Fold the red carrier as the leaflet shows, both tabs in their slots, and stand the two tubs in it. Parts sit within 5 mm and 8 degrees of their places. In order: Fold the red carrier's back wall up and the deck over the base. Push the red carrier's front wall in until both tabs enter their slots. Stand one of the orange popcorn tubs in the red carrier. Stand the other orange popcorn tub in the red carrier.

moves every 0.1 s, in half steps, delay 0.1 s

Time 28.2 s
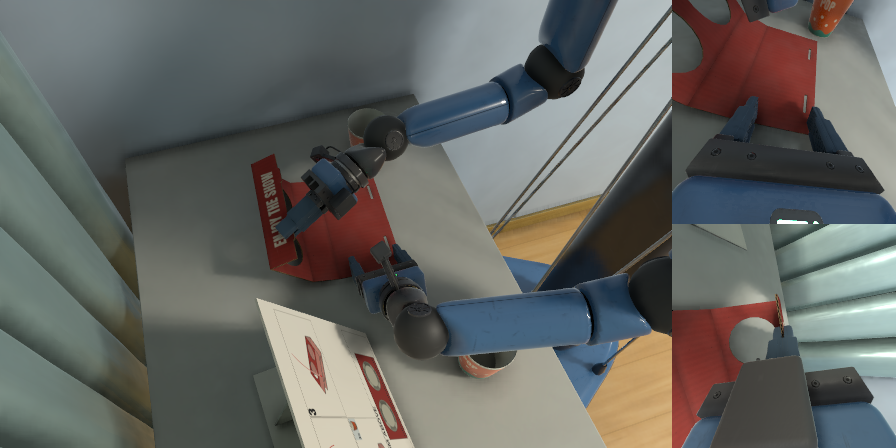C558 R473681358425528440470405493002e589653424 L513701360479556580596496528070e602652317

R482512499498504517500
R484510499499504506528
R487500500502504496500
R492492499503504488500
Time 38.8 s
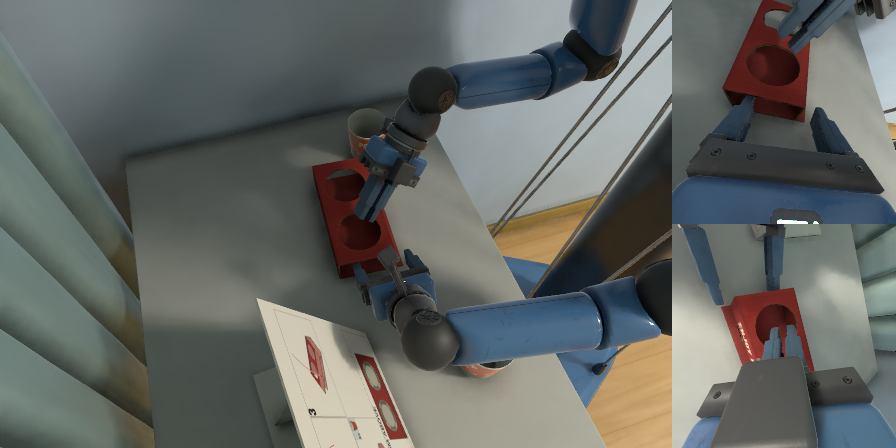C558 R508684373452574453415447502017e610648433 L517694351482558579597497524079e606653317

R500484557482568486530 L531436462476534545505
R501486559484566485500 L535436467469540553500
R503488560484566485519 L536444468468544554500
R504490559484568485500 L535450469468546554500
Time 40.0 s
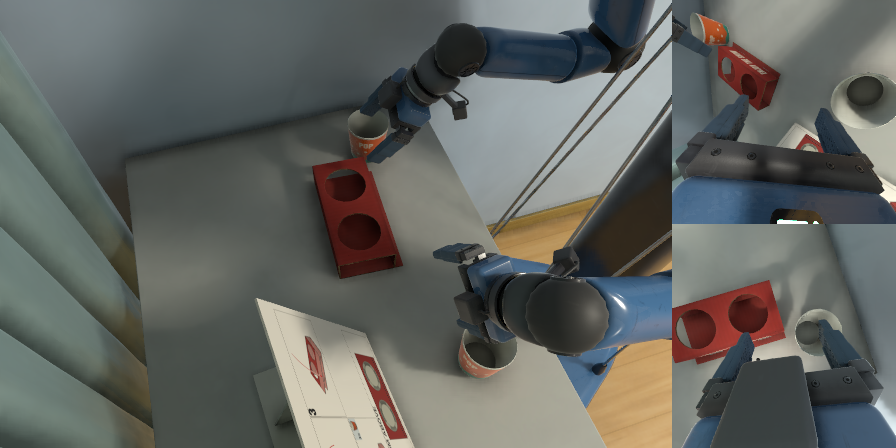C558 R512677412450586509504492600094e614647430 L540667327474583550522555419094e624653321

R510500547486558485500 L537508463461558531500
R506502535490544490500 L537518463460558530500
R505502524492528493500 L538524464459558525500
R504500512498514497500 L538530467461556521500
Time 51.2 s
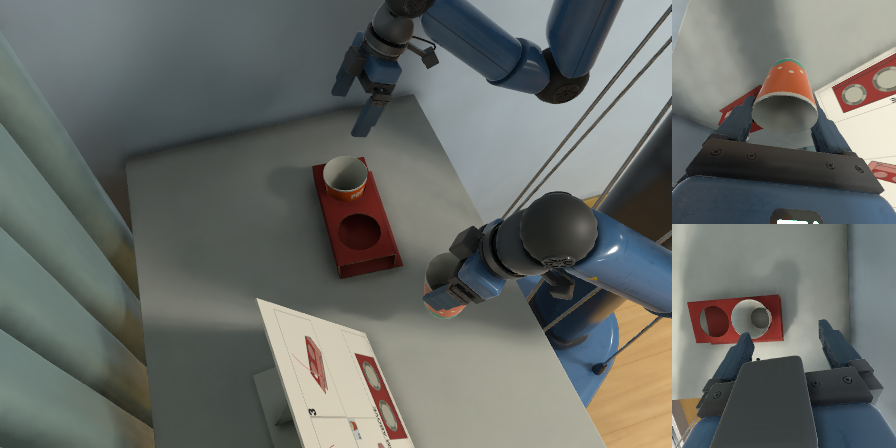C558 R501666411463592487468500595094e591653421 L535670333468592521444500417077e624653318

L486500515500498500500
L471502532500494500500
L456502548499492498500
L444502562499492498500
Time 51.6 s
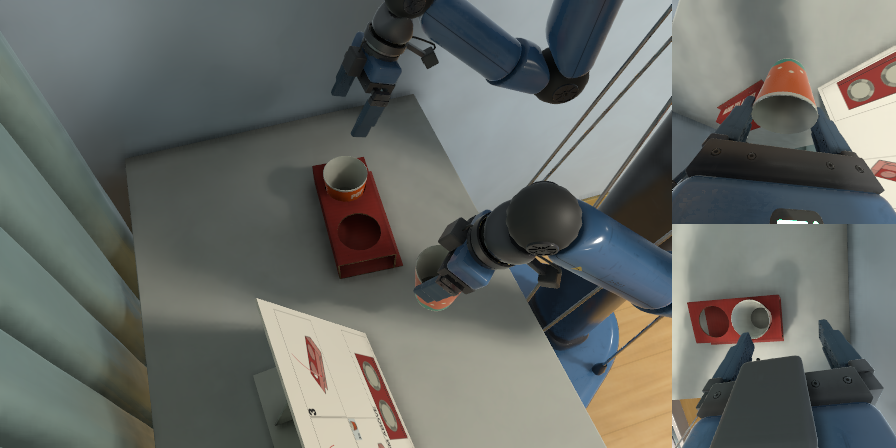C558 R501666411463592487468500595094e591653421 L530670339468593520447500415077e618653318

L438502571500490500500
L437500572500490500500
L438500571500490500500
L440502567501490502500
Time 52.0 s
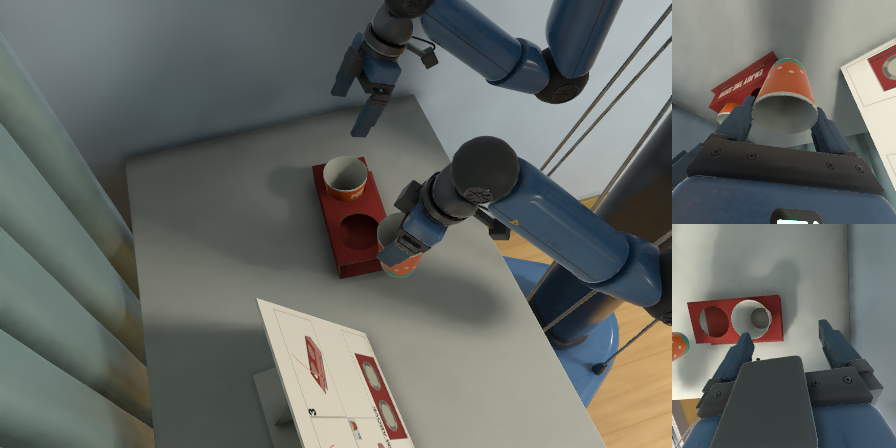C558 R501666412463592487468500595094e591653421 L516671355467593516454500411077e603652322

L448506561501492502500
L457510552500494500500
L466510538500496500500
L476508525
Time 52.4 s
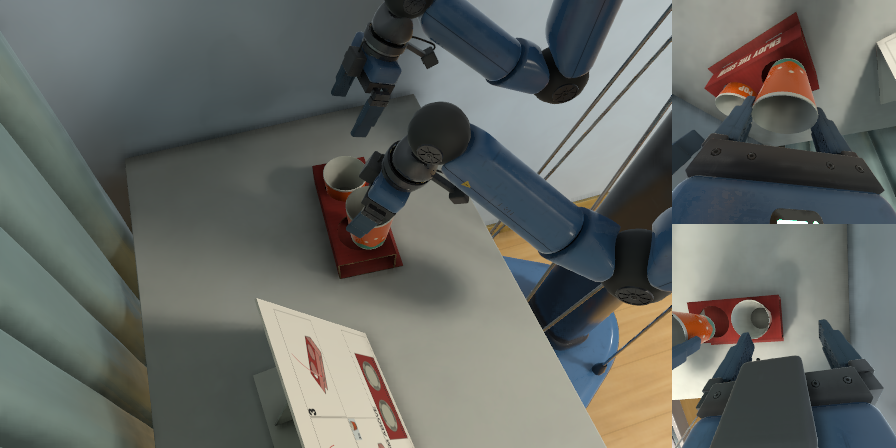C558 R501666412463592487468500595094e591653421 L506673366466593515459499409077e593650328

L490504513
hold
hold
hold
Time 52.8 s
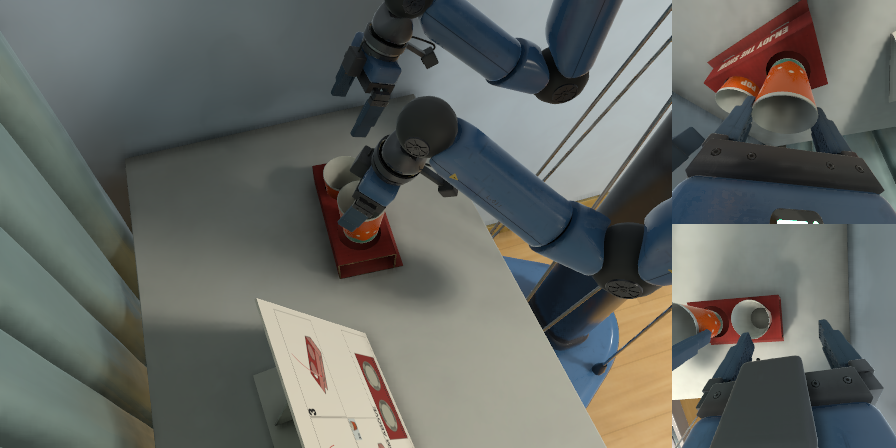C558 R501666411463592487468500595094e591653421 L504673368466593515459500409077e591649329

hold
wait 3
L499500498
hold
hold
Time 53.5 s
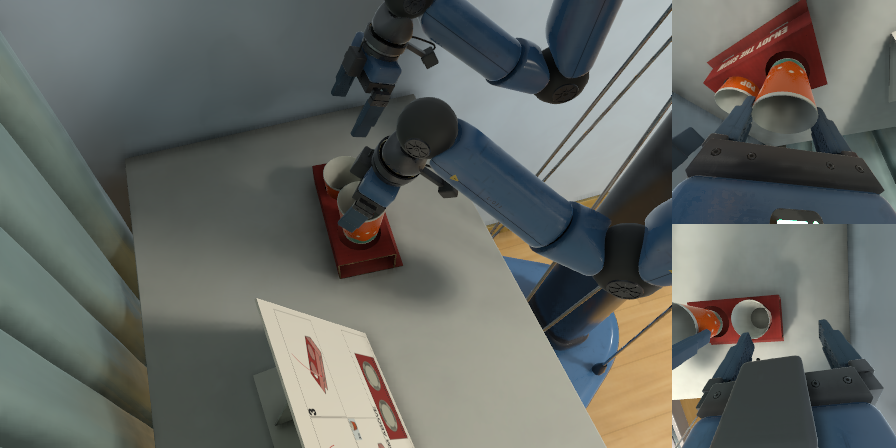C558 R501666411463592487468500595094e591653421 L504673368466593515459500409077e591649329

hold
L500514500
L502530499
L502542499
L500546500
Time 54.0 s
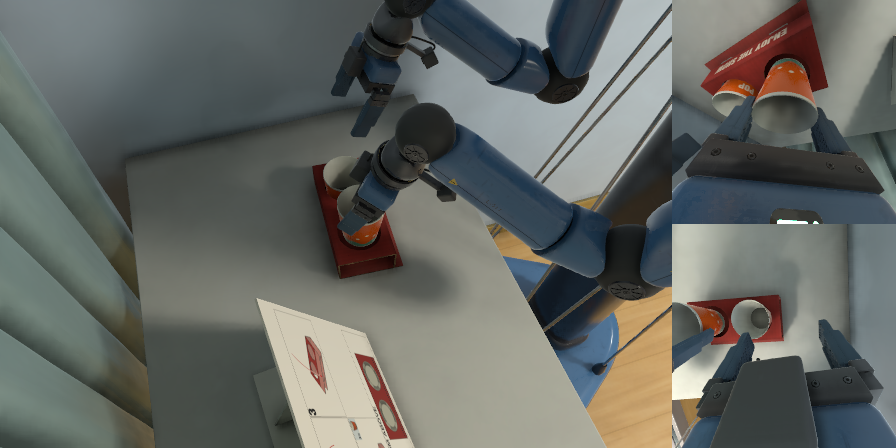C558 R501666412463592487468500595094e591653421 L504678368466593515459500409077e593650328

L500542500
L500534500
L500526500
L502520499500500500511
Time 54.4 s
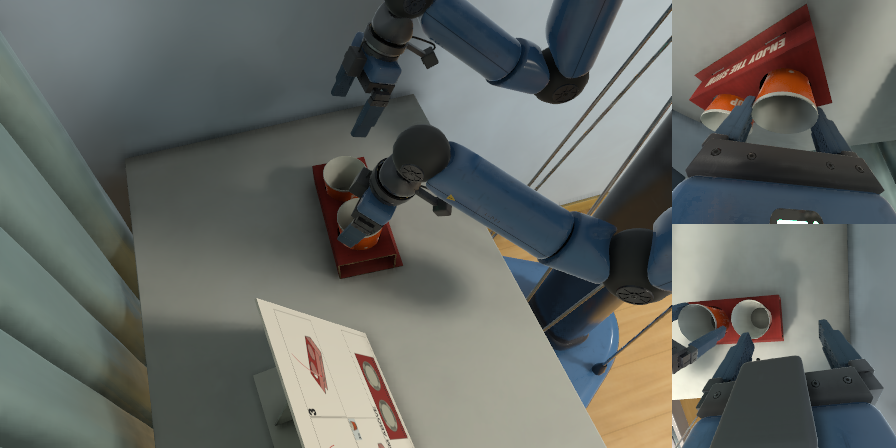C558 R501666411463592487468500595094e591653421 L504686368466593515459500409077e595650327

hold
L500502500
hold
L500502500
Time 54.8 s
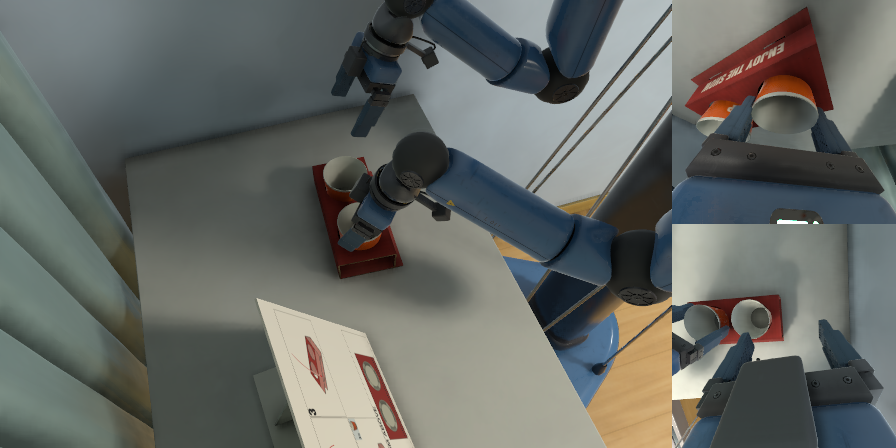C558 R501666411463592487468500595094e591653421 L504688368466593515459500409080e595650327

hold
hold
hold
L506482498
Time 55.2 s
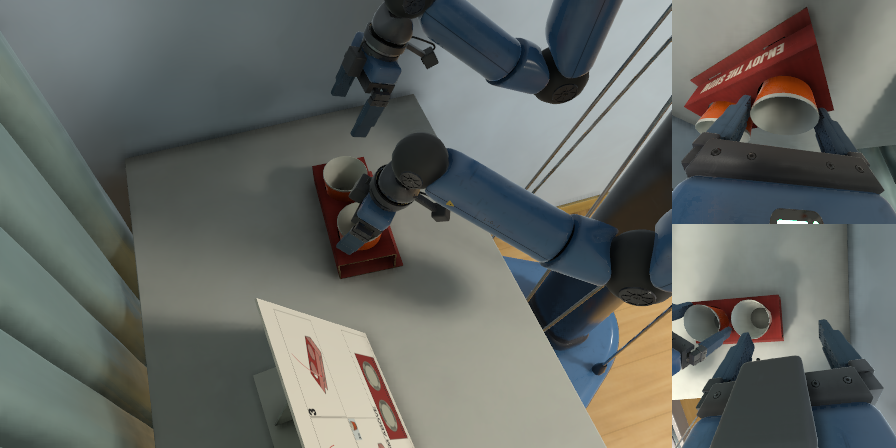C558 R501666412463592487468500595094e591653421 L504689368466593515459500409088e595650327

L512464493
L518448491
L523436490500500500506
L526426491
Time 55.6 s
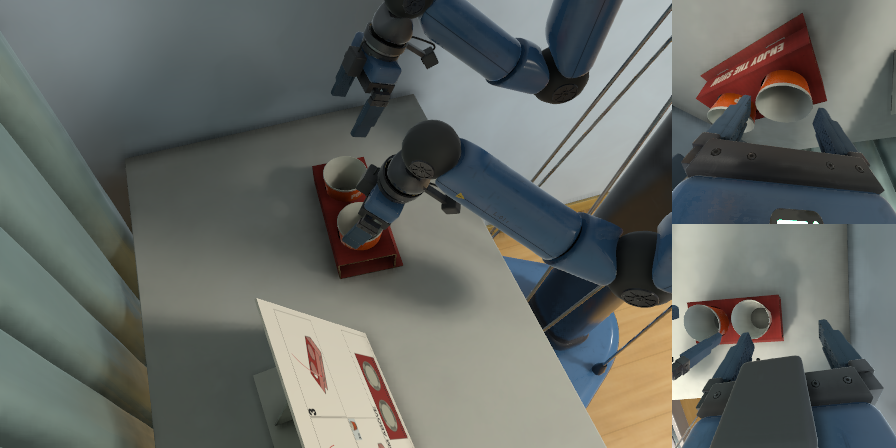C558 R501666412463592487468500595094e591653421 L508678366466593515459500409088e596651327

L524426489
L517442492
L511460494
L506480498
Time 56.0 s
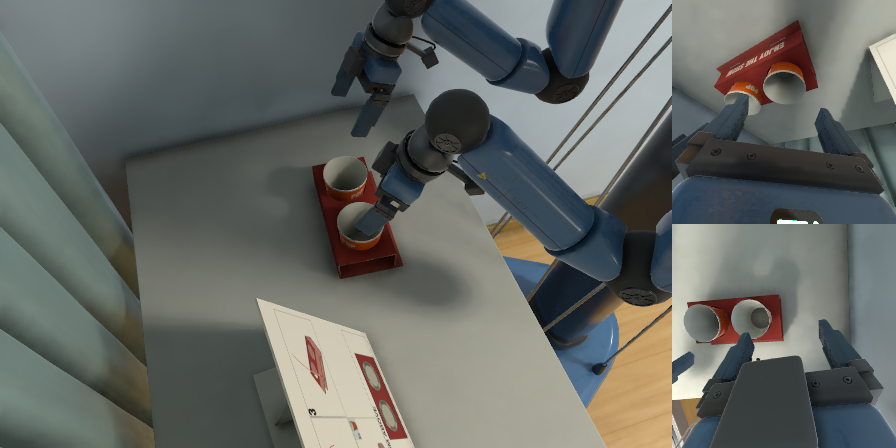C558 R501666412463592487468500595094e591653421 L512665364466593515459500409094e595650327

hold
hold
hold
hold
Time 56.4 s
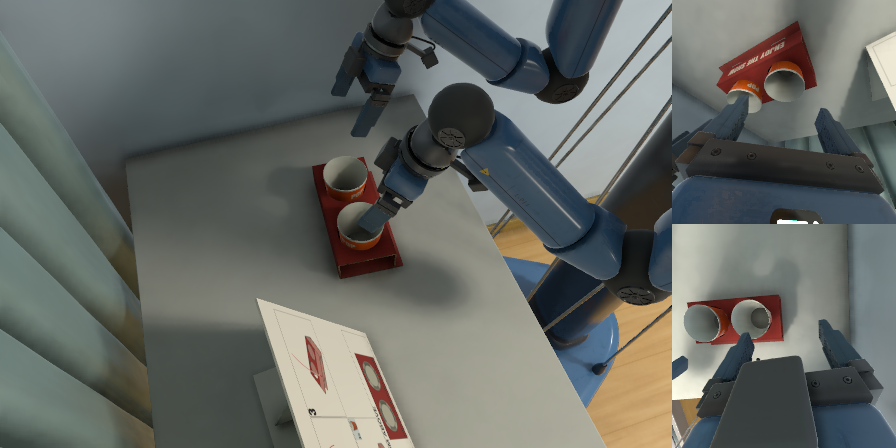C558 R501666411463592487468500595094e591653421 L512664364466593515459500409094e595650327

hold
hold
L500498500
hold
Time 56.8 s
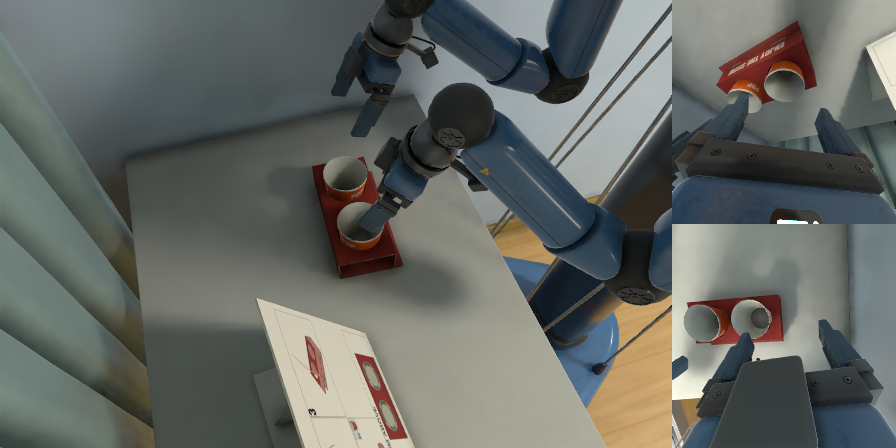C558 R501666412463592487468500595094e591653421 L512664364466593515459500409094e595650327

hold
L500500500
done
